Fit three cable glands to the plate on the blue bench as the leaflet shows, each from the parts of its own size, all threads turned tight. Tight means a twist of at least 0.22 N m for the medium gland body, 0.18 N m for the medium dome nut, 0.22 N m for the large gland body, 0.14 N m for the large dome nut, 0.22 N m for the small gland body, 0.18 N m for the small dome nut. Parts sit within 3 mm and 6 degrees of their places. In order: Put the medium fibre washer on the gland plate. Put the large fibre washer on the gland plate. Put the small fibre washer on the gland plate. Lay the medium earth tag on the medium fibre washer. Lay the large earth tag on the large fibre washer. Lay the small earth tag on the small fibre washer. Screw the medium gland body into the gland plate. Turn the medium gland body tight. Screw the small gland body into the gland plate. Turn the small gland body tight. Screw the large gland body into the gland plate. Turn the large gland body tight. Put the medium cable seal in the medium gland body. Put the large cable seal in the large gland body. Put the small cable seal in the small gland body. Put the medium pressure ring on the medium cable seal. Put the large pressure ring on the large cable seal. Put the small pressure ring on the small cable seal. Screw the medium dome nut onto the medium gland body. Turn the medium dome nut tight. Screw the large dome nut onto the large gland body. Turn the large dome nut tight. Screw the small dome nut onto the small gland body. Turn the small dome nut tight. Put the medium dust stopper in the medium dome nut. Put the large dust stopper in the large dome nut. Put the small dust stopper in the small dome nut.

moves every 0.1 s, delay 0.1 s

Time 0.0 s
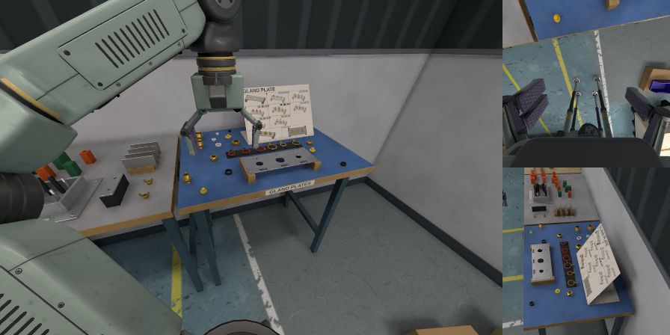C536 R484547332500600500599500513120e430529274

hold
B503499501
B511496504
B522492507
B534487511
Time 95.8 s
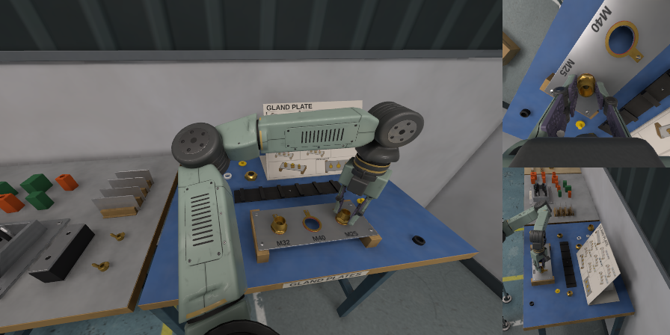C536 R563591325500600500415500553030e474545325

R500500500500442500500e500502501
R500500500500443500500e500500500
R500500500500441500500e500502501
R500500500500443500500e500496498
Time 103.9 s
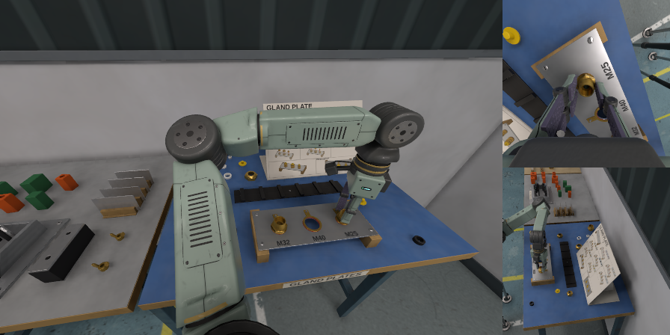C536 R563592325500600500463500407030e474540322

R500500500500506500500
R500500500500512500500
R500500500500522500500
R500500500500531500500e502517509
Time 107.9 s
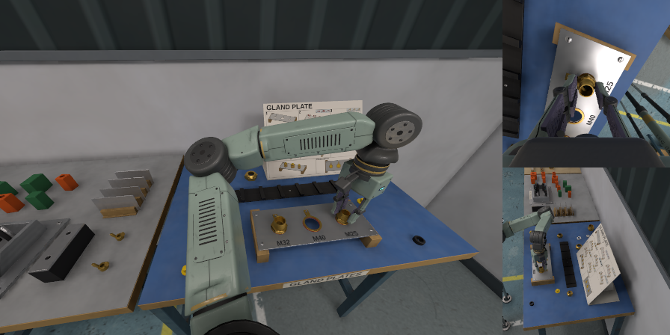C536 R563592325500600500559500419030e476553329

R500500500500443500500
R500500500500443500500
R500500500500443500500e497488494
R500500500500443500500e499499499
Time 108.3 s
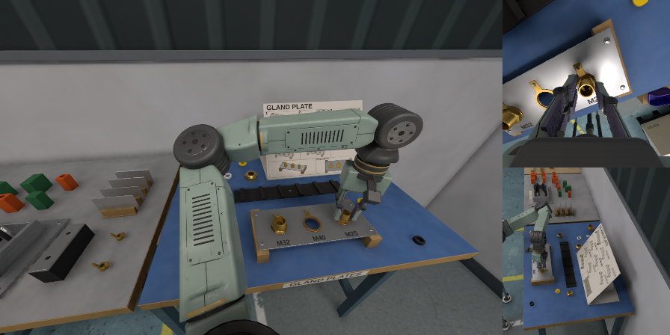C536 R563592325500600500599500489030e474545325

R500500500500443500500e499501500
R500500500500443500500e500502501
R500500500500441500500e498496498
R500500500500443500500e499500500
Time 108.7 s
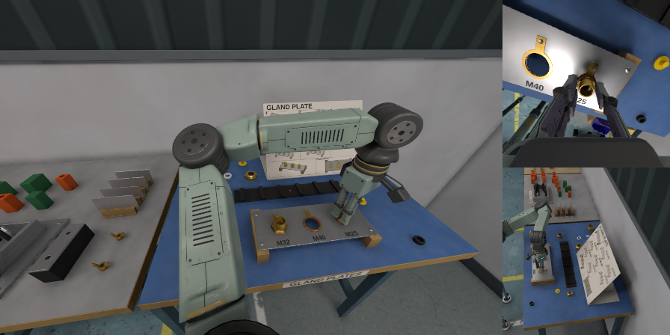C536 R563592325500600500575500566030e474545325

R500500500500443500500e499499499
R500500500500442500500e499502501
R500500501500441500500e500502501
R500500500500442500500e499500500
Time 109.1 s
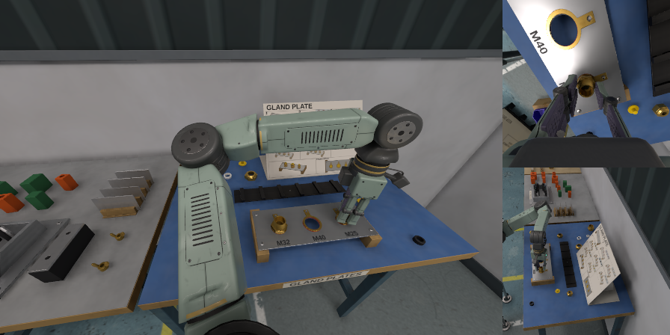C536 R563592325500600500503500600030e474546325

R500500500500442500500e500502501
R500500500500442500500e500500500
R500500500500443500500e500501500
R500500500500442500500e499496498
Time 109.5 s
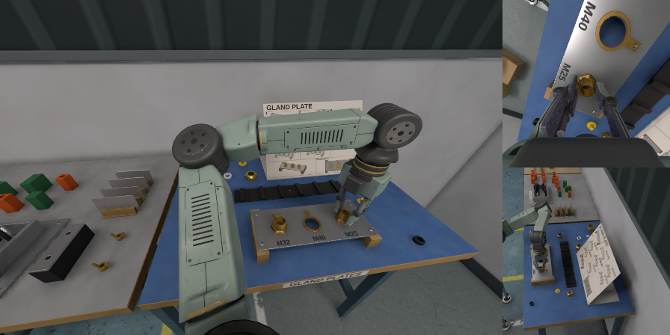C536 R563592325500600500428500569030e474546325

R500500500500443500500e500498499
R500500500500443500500e500501501
R500500500500442500500e500500500
R500500500500442500500e501502501
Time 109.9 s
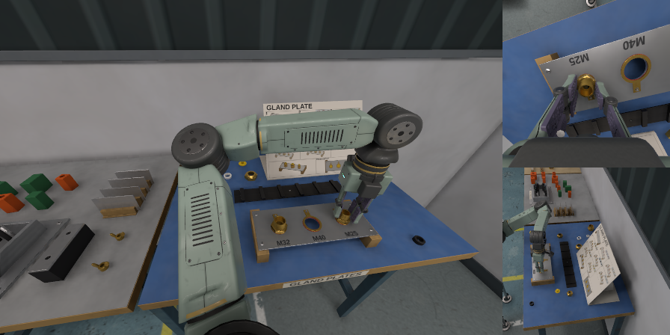C536 R563592325500600500401500485030e474545325

R500500500500443500500e500500500
R500500500500442500500e501501501
R500500500500442500500
R500500500500446500500e497484491
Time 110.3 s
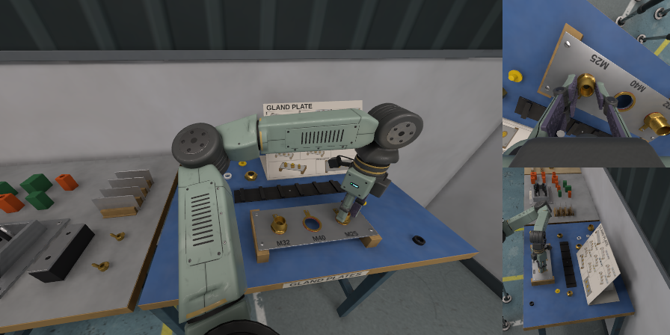C536 R563592325500600500436500423030e474544324

R500500500500465500500
R500500500500487500500
R500500500
hold
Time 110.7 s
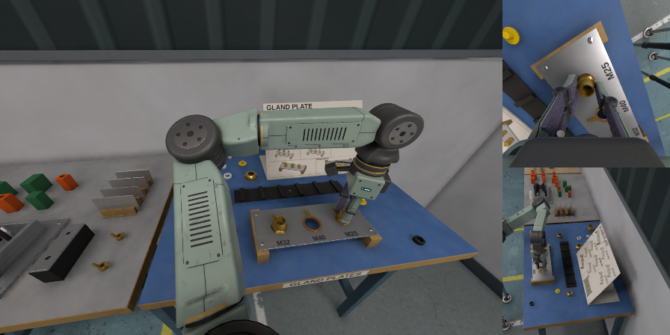C536 R563592325500600500463500407030e474540322

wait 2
R500500500500505500486
R500500500500512500500
R500500500500522500500
R500500500500532500500
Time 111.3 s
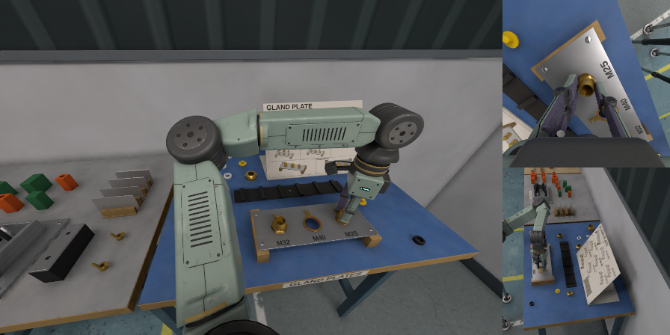C536 R563592325500600500452500412024e474542323

R500500500500543500500e503522511
R500500500500552500500
R500500500500557500500
R500500500500558500490
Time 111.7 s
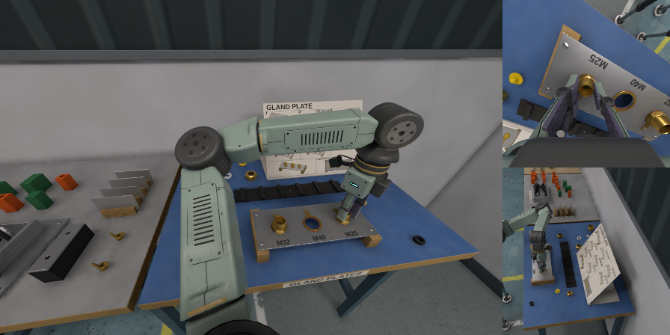C536 R563592325500600500409500458023e475551327

R500500500500558500500e502509504
R500500500500557500500e502504502
R500500500500559500500e500499500
R500500500500558500500e499496498
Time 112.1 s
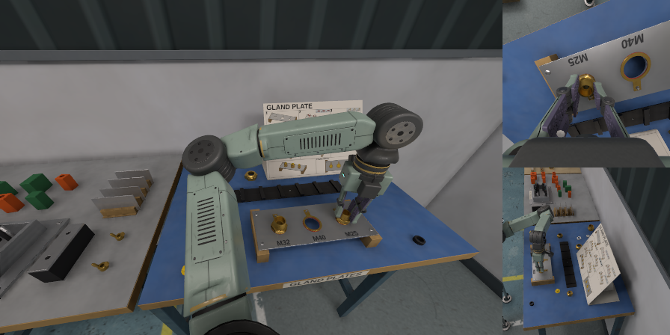C536 R563592325500600500408500539023e476554329

R500500500500557500500e500498499
R500500500500558500500e500500500
R500500500500558500500e501502501
R500500500500559500500e500500500
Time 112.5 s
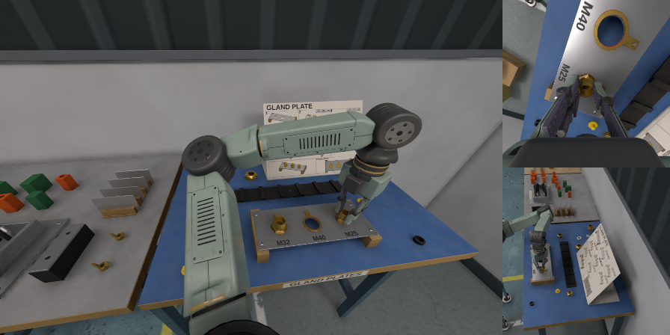C536 R563592325500600500467500594023e476554329

R500500500500557500500e501500500
R500500500500558500500e499495498
R500500500500558500500
R500500500500558500500e500500500
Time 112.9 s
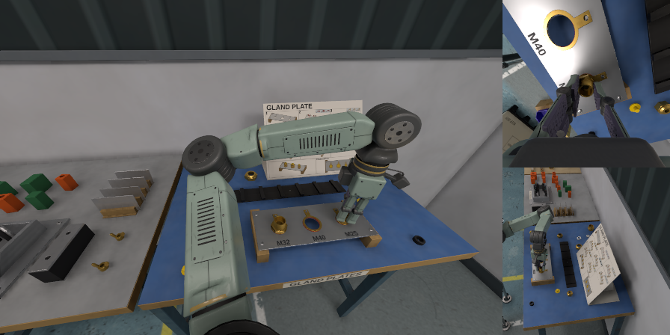C536 R563592325500600500547500589023e476554329

R500500500500558500500e501502501
R500500500501557500500e499497499
R499500500501557500500e500503501
R499500500500558500500e499499499
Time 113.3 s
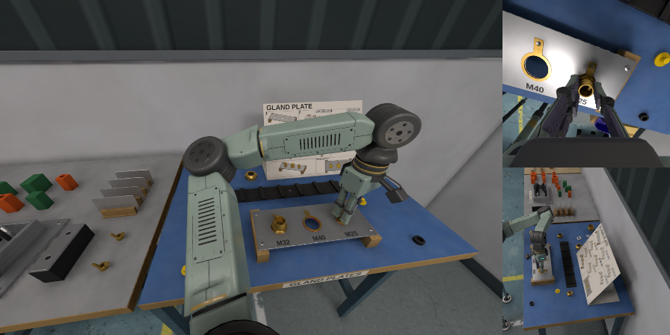C536 R563592325500600500597500525023e476554329

R499500500500557500500e500498499
R500500500500558500500e499497499
R499500500500557500500e500502501
R499500500500558500500e500500500
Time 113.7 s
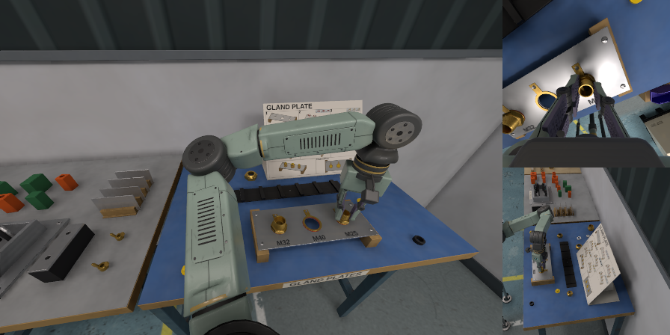C536 R563592325500600500584500446023e476554329

R499500500500558500500
R500500500500554500500e504513505
R500500500500536500500
hold
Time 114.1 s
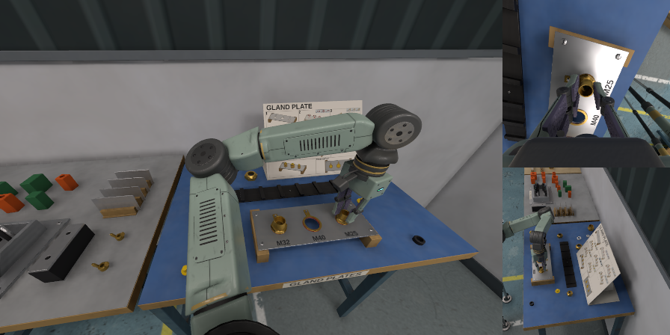C536 R563592325500600500522500402023e477557330

hold
hold
R500500501500494500510
R500500501500488500507
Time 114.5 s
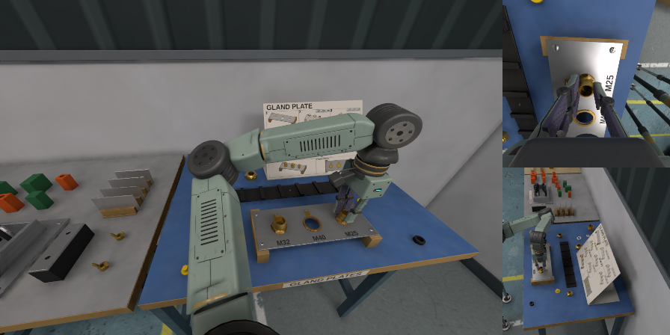C536 R563592325500600500517500402023e477557330

R500500500500478500500
R500500499500469500500
R500500500500458500500
R500500500500449500500
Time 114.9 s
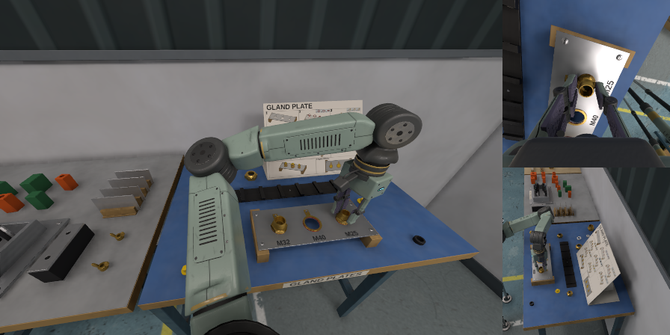C536 R563592325500600500552500414030e476553328

R499500500500445500500
R500500500500444500500
R500500500500443500500e498489495
R500499500500443500500e499500500
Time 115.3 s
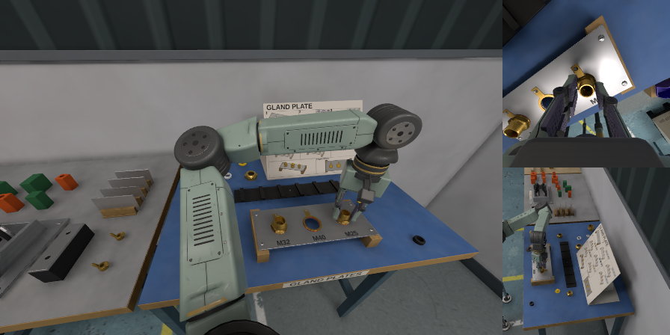C536 R563592325500600500597500477030e474545325

R500500500500445500500e499501500
R500500500500444500500e499500500
R500500500500444500500e499497499
R500500500500443500500e499502501
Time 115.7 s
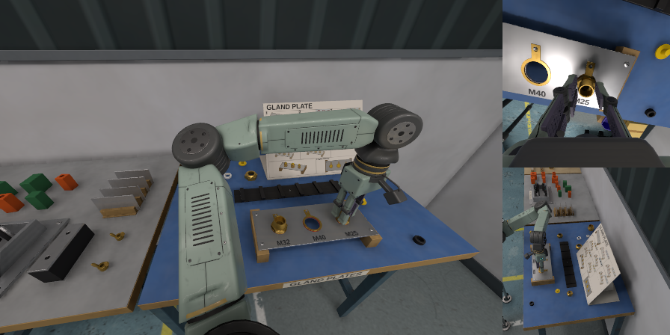C536 R563592325500600500585500553030e474545325

R500500500500443500500e499501500
R500500500500443500500e500503501
R500500500500443500500e499497498
R500500500500444500500e499499499
